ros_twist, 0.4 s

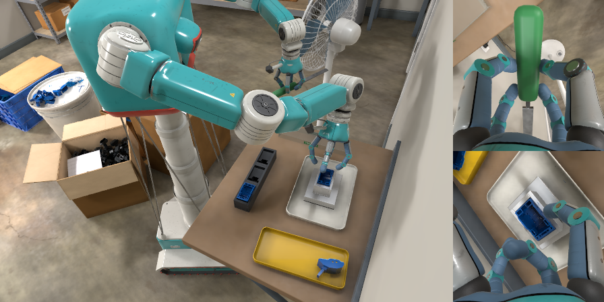R 511 -280 123, -19 -43 -89, 35 81 -47, 71, tips 0 -102 103, 32 0 124, 0 -17 79, -32 0 123. L 447 99 124, 1 -1 -100, -96 26 -1, 33, tips 0 22 122, 24 0 122, 0 -24 122, -23 0 122. Base. Camera 308 -868 813, -9 69 -72, 99 3 -10

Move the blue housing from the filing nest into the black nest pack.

right_twist: {linear: {x: -0.003, y: -0.014, z: -0.044}, angular: {x: 0.00, y: 0.00, z: 0.00}}
right_gripper: {position: 0.071}
right_thumb: {thumb_x: 0.000, thumb_y: 0.000, thumb_z: 0.000}
right_index: {index_x: 0.000, index_y: 0.000, index_z: 0.000}
right_middle: {middle_x: 0.000, middle_y: 0.000, middle_z: 0.000}
right_ring: {ring_x: 0.000, ring_y: 0.000, ring_z: 0.000}
left_twist: {linear: {x: 0.001, y: -0.004, z: -0.001}, angular: {x: 0.00, y: 0.00, z: -0.01}}
left_gripper: {position: 0.018}
left_thumb: {thumb_x: 0.000, thumb_y: 0.000, thumb_z: 0.000}
left_index: {index_x: 0.000, index_y: 0.000, index_z: 0.000}
left_middle: {middle_x: 0.000, middle_y: 0.000, middle_z: 0.000}
left_ring: {ring_x: 0.000, ring_y: 0.000, ring_z: 0.000}
cmd_vel: {linear: {x: -0.004, y: 0.000}, angular: {z: 0.004}}
